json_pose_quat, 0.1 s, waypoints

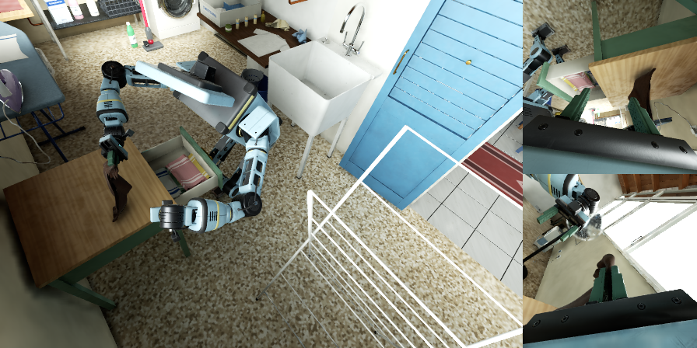R 634 -7 980, 46 87 19, 19 -30 93, 8. L 597 239 892, -10 -61 -79, 84 -47 26, 69. Base. Camera 742 760 1806, -48 -34 -81, -68 73 10
{"right": {"position": [0.634, -0.007, 0.980], "rotation": [0.069, 0.250, 0.585, 0.768], "gripper": 0.008}, "left": {"position": [0.597, 0.239, 0.892], "rotation": [0.259, 0.836, 0.443, -0.196], "gripper": 0.069}, "base": [0.000, 0.000, 0.000]}

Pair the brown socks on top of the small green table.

{"right": {"position": [0.635, -0.006, 0.975], "rotation": [0.178, 0.165, 0.615, 0.750]}, "left": {"position": [0.597, 0.239, 0.893], "rotation": [0.261, 0.834, 0.445, -0.194]}}
